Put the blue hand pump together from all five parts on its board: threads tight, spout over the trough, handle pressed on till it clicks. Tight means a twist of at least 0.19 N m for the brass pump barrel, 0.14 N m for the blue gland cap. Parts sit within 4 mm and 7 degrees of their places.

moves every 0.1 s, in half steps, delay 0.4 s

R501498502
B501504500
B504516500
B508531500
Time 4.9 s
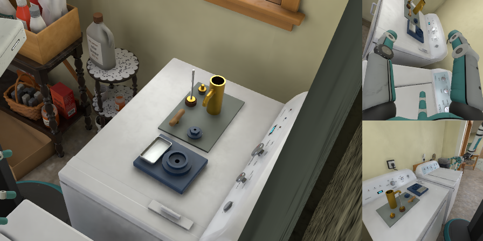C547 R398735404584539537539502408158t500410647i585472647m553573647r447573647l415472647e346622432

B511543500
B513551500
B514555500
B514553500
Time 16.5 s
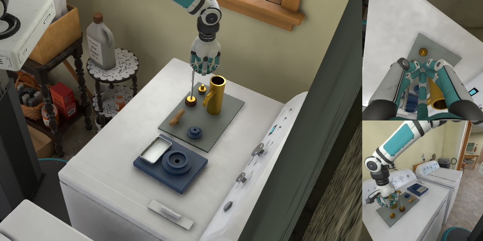C547 R533765558501600501556500417014t500485646i513496646m509512646r491512646l486496646e445650545

R499528503t500498499i500500498m500499498r500500498l500500498
R499546504t500490501i510497501m505507501r494508501l491497501
R501552504t500489501i512496502m506509502r493509502l489497502
R499554503m505507502r494508502
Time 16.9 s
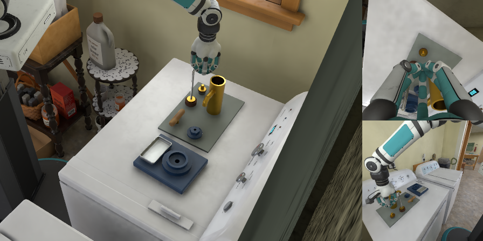C547 R533766559500600500555500417004t500490645i509497645m506509644r495508645l491497644e446651546

R498552501
R497544499t500499501l498499501
R497530497
R497516497
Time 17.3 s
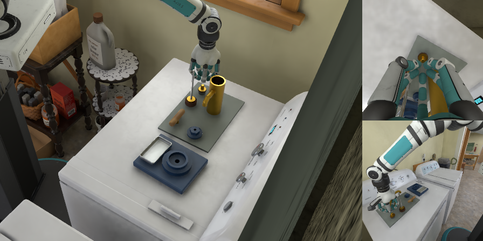C547 R534776560500600500555500417022t500480646i518494646m511515646r489515646l482494645e447657546

R497504499
hold
hold
R497500499t500501500i499500500l501500500
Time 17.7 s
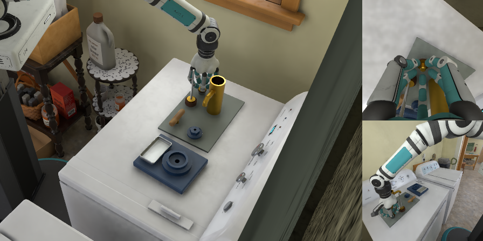C547 R533785560500600500555500417027t500478647i521493647m512517646r487518646l479493647e449665547

R499502498t500505500i496501500m498497500r502497500l504502500
Rt500508500i493502500m496494500r504494500l508503500
Rt500506500i490503500m494492500r506492500l505502500
Rt500506500i495502500m497496500r503496500l506502500
Rt500504500i495502500m497496500r503495500l505501500
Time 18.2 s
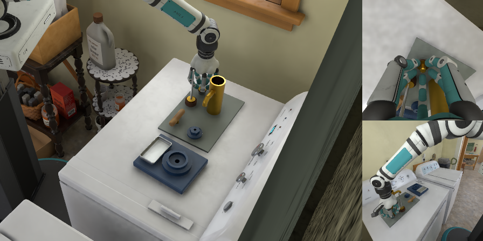C547 R533785560500600500555500417027t500479647i521493647m512517646r487518646l480493647e449665547

Rt500507496i492503495m495493495r505493495l510503495
Rt500512492i483505489m490486489r510486490l517505489
R497494499i485504489r509488490l515505489
R497476499500498500500t500510494i487504491m492489491r508490492l513504491
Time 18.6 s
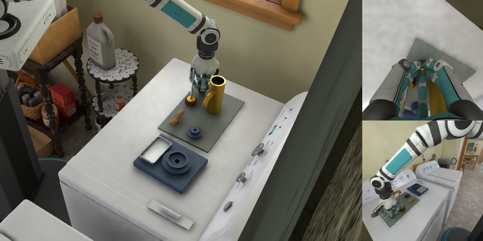C547 R534785560500600500555500417012t500486647i513496647m508511647r491512647l486496647e449666547

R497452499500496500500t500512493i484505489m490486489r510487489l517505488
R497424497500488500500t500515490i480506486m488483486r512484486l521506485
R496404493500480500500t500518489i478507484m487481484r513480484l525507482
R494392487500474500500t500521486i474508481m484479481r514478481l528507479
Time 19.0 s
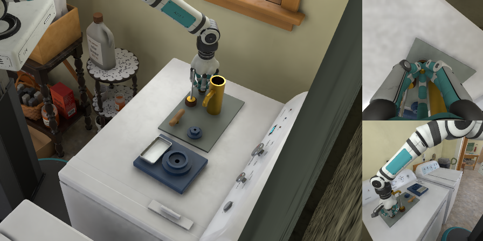C547 R534785560500600500555500417008t500488646i511496646m507510646r493510646l488496646e449664547

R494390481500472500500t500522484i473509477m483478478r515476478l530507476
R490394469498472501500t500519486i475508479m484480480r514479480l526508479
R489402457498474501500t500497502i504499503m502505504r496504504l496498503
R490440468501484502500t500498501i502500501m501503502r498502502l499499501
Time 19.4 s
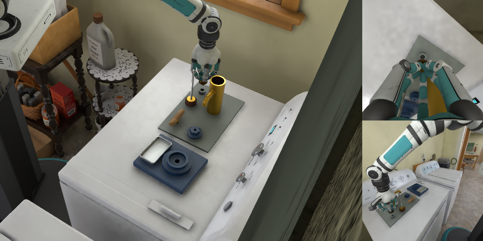C547 R533768559500600500564500423000t500491645i508497644m505505643r497507643l492498644e445651546

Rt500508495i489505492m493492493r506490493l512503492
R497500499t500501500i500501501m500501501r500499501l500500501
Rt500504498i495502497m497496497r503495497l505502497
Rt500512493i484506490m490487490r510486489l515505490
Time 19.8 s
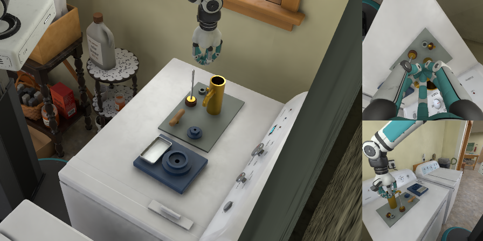C547 R532749553501600500577499437002t500490645i509496644m506506644r495508644l491498644e441640543

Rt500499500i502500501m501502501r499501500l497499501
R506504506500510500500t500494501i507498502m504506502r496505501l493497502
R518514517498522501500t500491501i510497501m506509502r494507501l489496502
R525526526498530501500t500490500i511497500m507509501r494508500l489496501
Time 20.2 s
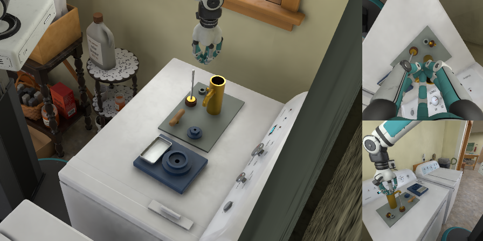C547 R532746552500600500579500438007t500488646i511496646m507509646r493510646l490497646e440639542

R526534530497534499500t500489500i511497500m507510500r493509500l489497500
R522540523497536499500m505507500
R515546514497538499500
R507550508497538497500
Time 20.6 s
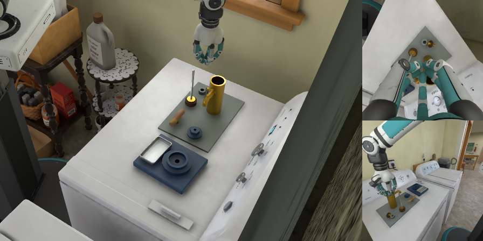C547 R535748555499600499572500430018t500482646i516495646m510514646r490514646l484495646e443645544

R501552504497536497500
R498552501497536499500
R497554497497536499500
R497556497497526499500
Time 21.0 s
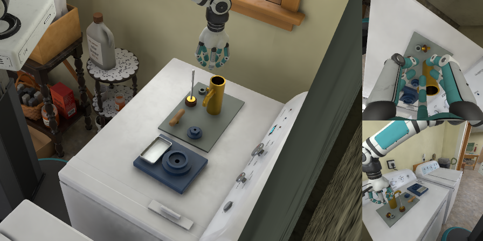C547 R539757559499600498553499415036t500473646i525492646m515521646r485521646l475492646e446654546

R497554499
R497546499499502498500
R497532499
R496516499
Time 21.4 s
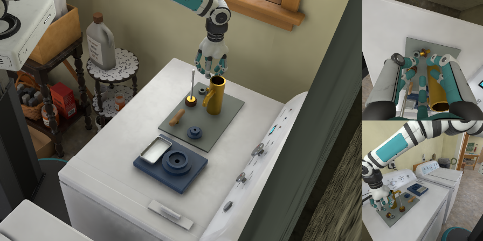C547 R540769560499600495527496404038t500473646i525492646m516522646r484522646l475492646e449663548

R497504499
hold
R497498497
hold
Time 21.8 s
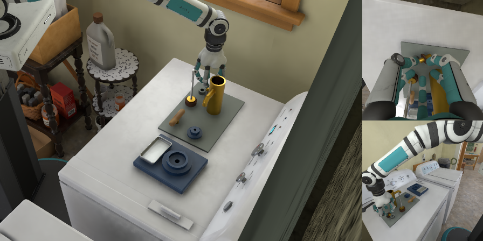C547 R540779560499600495522495403038t500473646i525492646m516522646r484522646l475492646e450670548

hold
Rt500501500i506498500m503505500l494498500
Ri509497500m505507500r500500501l491497500
Ri509497500m506508500l491497500
Ri507497500m505506500l490496500
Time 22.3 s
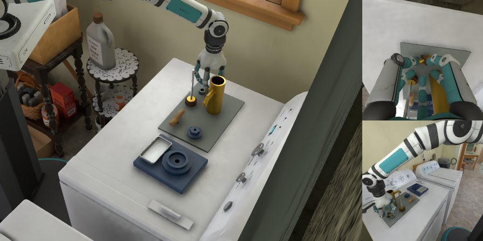C547 R540780560499600495523495403038t500473646i525492646m516522646r484522646l475492646e450671548

Rl489496501
Rl488496500
Rl488496500
Rl491497500
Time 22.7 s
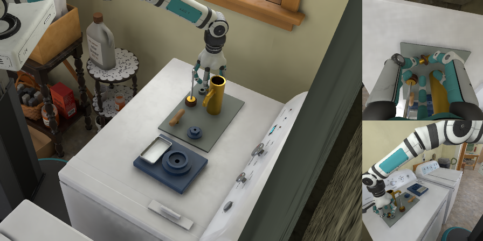C547 R540780560499600495523495403043t500474646i534489646m521529646r484522647l467489646e450671548

hold
hold
R497510499
R497524499
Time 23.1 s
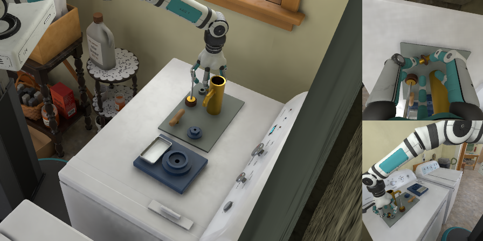C547 R540780560499600495523495403045t500474647i536488646m523531646r484522647l452484646e450671548

R496532499
R497530499
R497524499
R497518497
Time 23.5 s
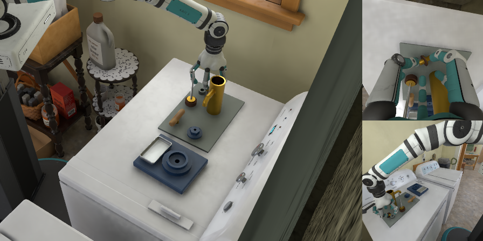C547 R540783560499600495523495403045t500474647i536488646m523531646r484522647l450483647e450673548

R497508497
hold
hold
Rt500505501r502497500
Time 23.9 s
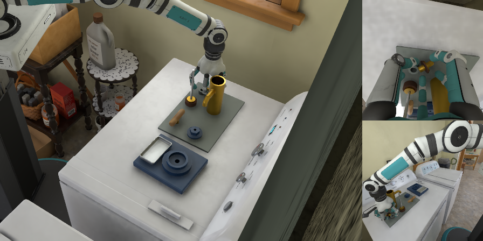C547 R540789560499600495523495403045t500474647i536488646m523531646r484522647l450483647e451678548

Rt500506501
Rt500506501r502497500
Rt500506500r502497500
Rt500506500r502497500
Rt500506500r502497500
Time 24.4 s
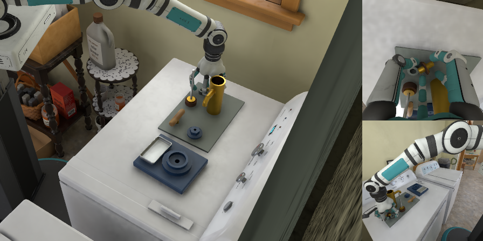C547 R540789560499600495523495403041t500477647i536488646m523531646r485520647l450483647e451679548

Rt500507499r502497500
Rr502497500
Rt500505498r503497500
Rt500506498r503497500
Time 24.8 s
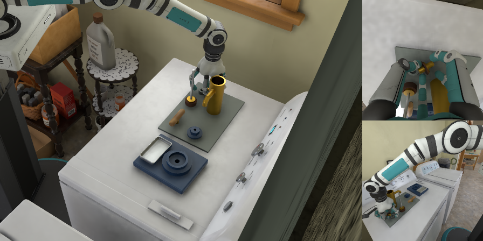C547 R540789560499600495523495403034t500484648i536488646m523531646r487517647l450483647e451679548

Rt500506498
Rr502497500
R497496499t500503499
R497486499t500500499r501496500
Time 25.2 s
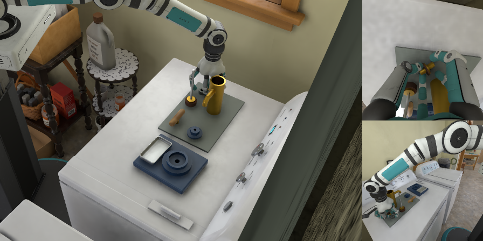C547 R540789560499600495523495403029t500489647i536488646m523531646r489515648l450483647e451679548

R496476499t500498500
R491466505502496499500t500496500r501494499
R485462513502490499500
R478474524500480500500t500501500
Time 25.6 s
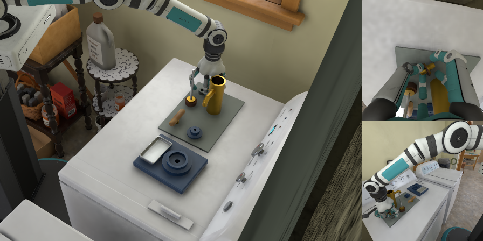C547 R540789560499600495523495403028t500492646i537488646m523531646r489517650l450483647e451679548

R474488531500472500500
R470498532501468502500
R480498517500480500500
R490498503
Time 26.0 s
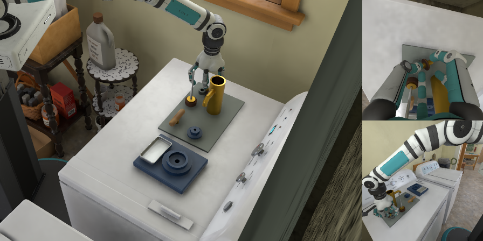C547 R537782563500600495530495405027t500489646i537488646m523531646r489511649l450483647e450669549

hold
Rt500497500i498501500m499499500r500505500l504501500
Rt500495500
Rr499504500
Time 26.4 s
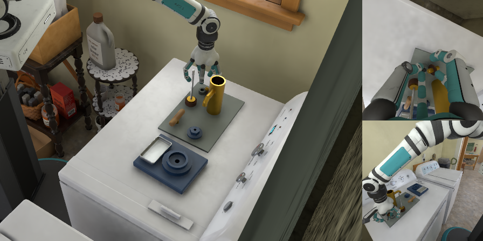C547 R534782567501600495544495410026t500490647i536488646m523531646r489511649l450483647e448665552

Rt500495499r498503500
Rt500495499r497503500
Rt500495499r498503500
Rt500494499r498503500
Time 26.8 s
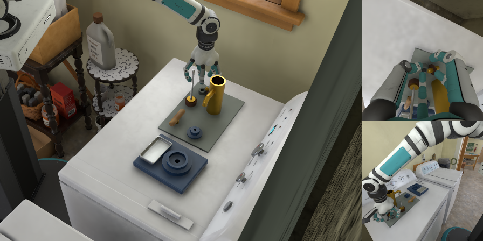C547 R534782567501600495544495410030t500486647i535488646m522530646r489515649l453484647e448665552

Rt500493500r498503500
Rt500491501r498503500
Rr498503500
Rr498503500
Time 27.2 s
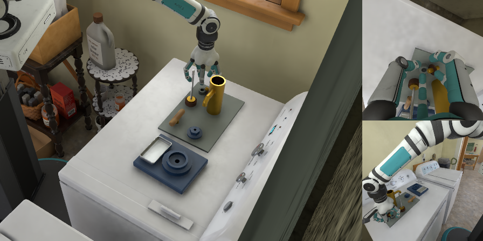C547 R534782567501600495544495410037t500480645i535489646m522530646r487518649l453484647e448665552

Rr498503500
Rr498503499
Rr499501498
R503496491498510501500
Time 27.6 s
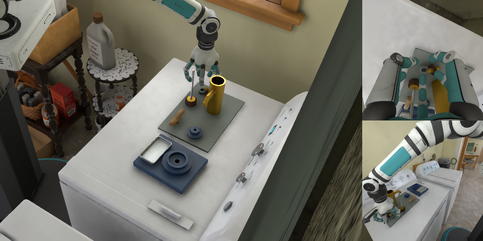C547 R534782567501600495544495410044t500472646i535489646m522530646r485521649l453484647e448665552

R511496480497526499500
R516498472496536499500
R518498469496538499500
R513508475496534499500
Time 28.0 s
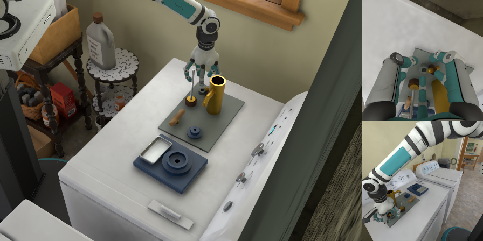C547 R534782567500600495541495409047t500471646i535489646m522530646r483523647l453484647e449666552

R509518482496528499500
R503526491498516501500
R499524496500506500500
R497516497
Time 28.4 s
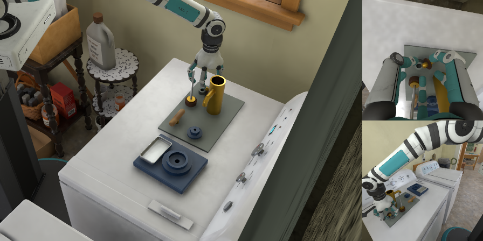C547 R538783561499600492519492402047t500471646i535489646m522530646r483523647l453484647e450670550

hold
hold
hold
Rt500510501i492503501m495493501r504494501
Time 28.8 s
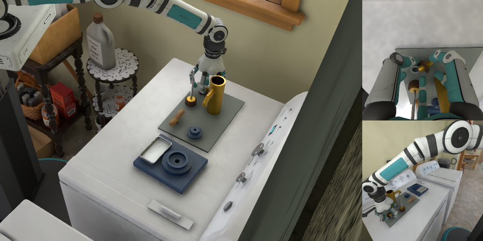C547 R539788560498600491508491401047t500471646i535489646m522530646r483523647l453484647e450679549

Rt500510502
Rt500512500i492503500m495493500r504494500
Rt500508499m497495499r505494500
Rr505494500
Rr505494500
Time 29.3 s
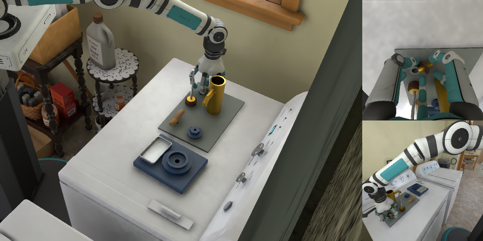C547 R539789560498600491508491401036t500478648i530490647m519526647r485520648l453484647e450679549

Rr504494500
Rr505493499
hold
Rt500501499r505491497
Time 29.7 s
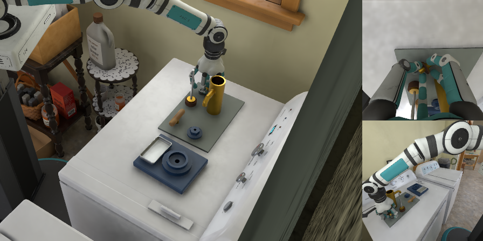C547 R539789560498600491508491401022t500486647i526492647m516522647r491513648l453484647e450679549

Rt500503498r505491496
Rt500504498
Rt500506497i494502500m497497500
Rt500508496
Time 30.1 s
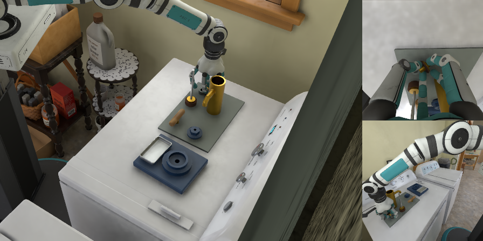C547 R539788560498600491508491401020t500485647i526492647m516521647r493511649l453484647e450679549

Rt500510496
Rt500511496i492502499
Ri489503498m499498500
Rt500510495i488502496m498497499
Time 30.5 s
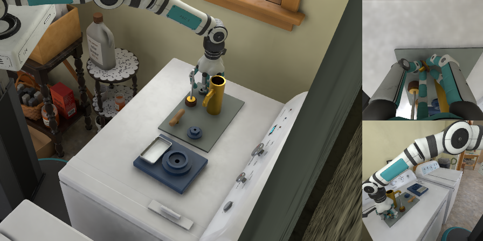C547 R539789560498600491508491401018t500484647i524492647m515520647r494509649l453484647e450679549

hold
hold
hold
hold
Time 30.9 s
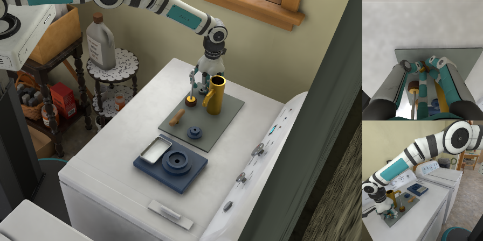C547 R539788560498600491508491401017t500487647i522494649m514519647r493511650l453484647e450679549

R496492499
R496484499
R497476499
R496470501
R493472504t500490503i502499499m501500500
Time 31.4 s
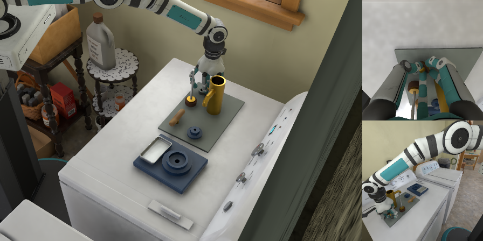C547 R539788560498600491508491401017t500487647i521494648m513519647r493511650l453484647e450679549

R492474507t500489505i507498501
R494478506t500493503i506499501
R494486506i502500501
hold
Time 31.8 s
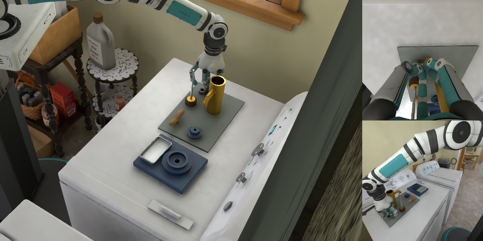C547 R539784560498600491508491401006t500494643i514495645m512517646r496506647l453484647e450675549

R497496499t500501500
Rt500501500
hold
R496498499
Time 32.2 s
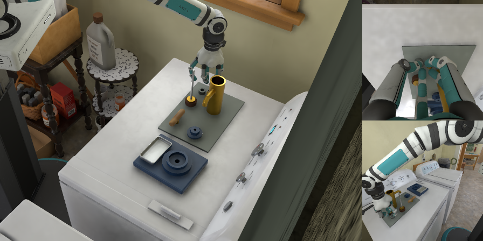C547 R538780562498600491508491401011t500485647i520494647m513518646r498502646l453484647e450671550

Rt500496500i499500500m498498500r498503501l506502501
R497482499t500491500i503499500m500501500r489517501l525508500
R497460499t500488500i506498500m503504500r487519501l520507500
R497434497500496500500t500488500i509497500m505508500r487519501l511504499
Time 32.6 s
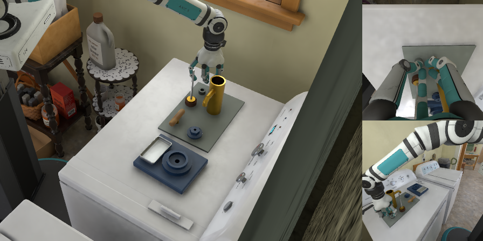C547 R538780562498600491508491401010t500486647i520494647m513518646r498502646l453484647e450671550

R497414497502492499500t500488500i511497500m507509500r490514501l498500499
R497402497504482501500t500489500i511496500m507510500r491512500l492498499
R497398497505472503500t500489500i512496500m507510500r492510500l490497500
R503408476507466502500t500489500i511496500m507510500r493510500l489496500
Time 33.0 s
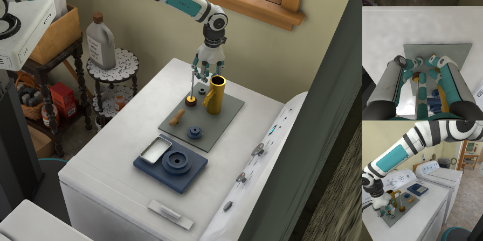C547 R538775562498600491509491401029t500476647i523493647m514519646r488516646l472491647e449668550

R511426448507464502500t500490500i511497500m507509500r493509500l489496500
R516456424506464500500i507498500
R519482412506466500500l496499500
R518496417506470500500
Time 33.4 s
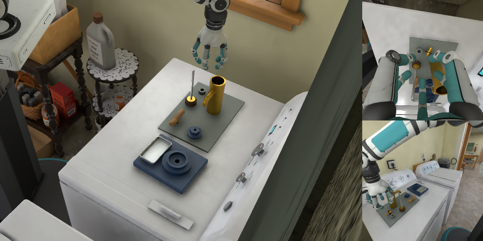C547 R538752560499600494528495404063t500460647i537488647m523532646r477532647l463488647e445651548

R514498431504476499500
R508502453502484499500
R502510474502492499500
R498510488500496500500
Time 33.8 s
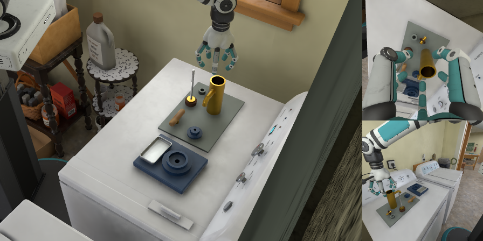C547 R542747545499600498549499413077t500454647i544486647m528538646r472537647l456486647e446650541

R498502494
hold
hold
hold
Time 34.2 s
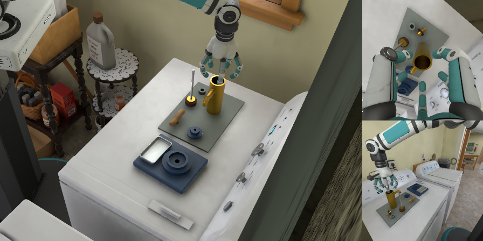C547 R544749537500600500558500419077t500454647i544486647m528538646r472538647l455486647e447653535

R496512499t500503500i497501500m499498500r502498500l502501500
R496528499t500506500i495501500m497496500r503496500l505501500
R496538499
R497536499501500497500t500501500i499500500m499499500r501499500l501500500
R496528499t500506498i492503498m495494498r505494498l507503498
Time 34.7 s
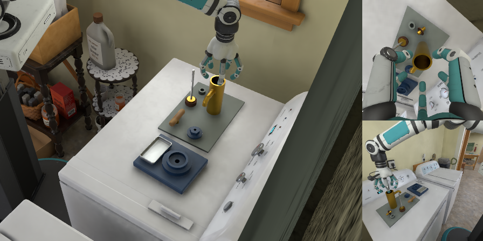C547 R545749537500600500558500419077t500454647i544486647m528538646r472538647l455486647e447654535

R495520497t500500499i499501500m499499500r501499500l502501500
R495510497l501500500
Rt500498501m501501501
Rt500499501
